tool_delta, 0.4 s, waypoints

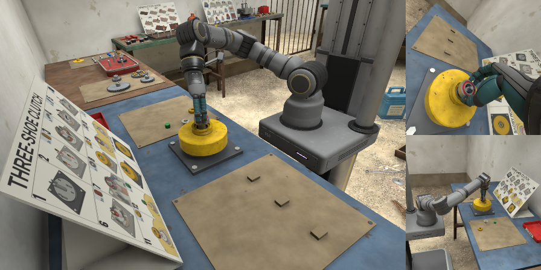R -29 296 556, -1 100 -2, 1 -2 -100, 36, tips 13 15 104, 20 63 105, 5 63 105. Base. Camera 405, -4 54 84, 100 8 0

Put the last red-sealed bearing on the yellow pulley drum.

R500500513500500500485t501514497i499493499m500492498
